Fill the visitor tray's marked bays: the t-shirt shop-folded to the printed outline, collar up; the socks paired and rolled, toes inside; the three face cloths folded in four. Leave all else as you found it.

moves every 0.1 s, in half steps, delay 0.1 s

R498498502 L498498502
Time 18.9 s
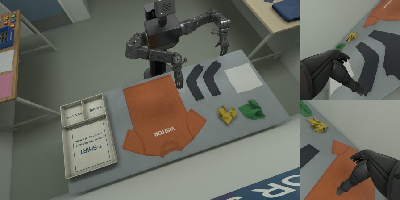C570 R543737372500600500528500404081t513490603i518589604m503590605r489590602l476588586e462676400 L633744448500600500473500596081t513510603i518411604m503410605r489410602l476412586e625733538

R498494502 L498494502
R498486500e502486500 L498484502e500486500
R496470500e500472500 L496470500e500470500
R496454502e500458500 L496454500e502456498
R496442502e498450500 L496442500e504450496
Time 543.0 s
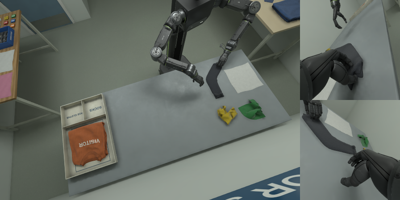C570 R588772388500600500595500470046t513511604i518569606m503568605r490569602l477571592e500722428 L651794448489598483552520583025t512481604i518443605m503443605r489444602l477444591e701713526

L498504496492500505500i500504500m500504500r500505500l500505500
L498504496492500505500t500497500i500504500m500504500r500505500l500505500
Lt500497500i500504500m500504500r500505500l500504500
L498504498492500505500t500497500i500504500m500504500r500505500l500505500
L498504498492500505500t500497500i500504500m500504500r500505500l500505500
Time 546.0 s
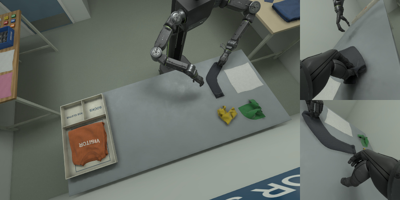C570 R588772388500600500595500470046t513511604i518569606m503568605r490569602l477571592e500722428 L650790445488597480551523583000t513467605i519456606m504458607r489462602l477460592e701713526

L493478489519500488500
L495486494511500493500
hold
L498498502502500498500
hold
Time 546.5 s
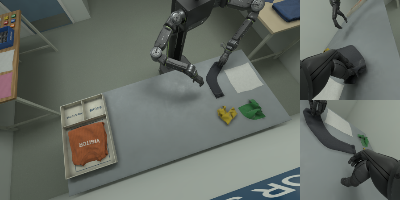C570 R588772388500600500595500470046t513511604i518569606m503568605r490569602l477571592e500722428 L649786443495600492552509585000t513467604i519456606m504458606r489462602l477460592e699701516

hold
L498496498504500498500
L495490494506500495500e490484479
L491486489511500493500e485474469
L489482487515500490500
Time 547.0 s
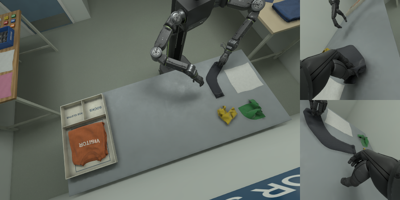C570 R588772388500600500595500470046t513511604i518569606m503568605r490569602l477571592e500722428 L648785443496600494553507585000t513467604i519456606m504458606r489462602l477460592e698700514

L486482483517500488500e473466452
L484484479519500488500e473478454
L484490477521500488500e471496453
L484496477523500486500e471510455
L484498475521500486500e469508455
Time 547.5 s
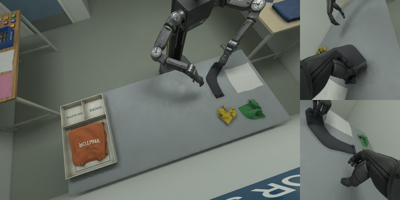C570 R588772388500600500595500470046t513511604i518569606m503568605r490569602l477571592e500721428 L646782439504600506552493585000t513467604i519456606m504458606r489462602l477460592e693694505

L482502476521500486500e463506449
L482504476521500486500e457500446
L482506476521500486500
L486506479521500486500
L486510481519500488500
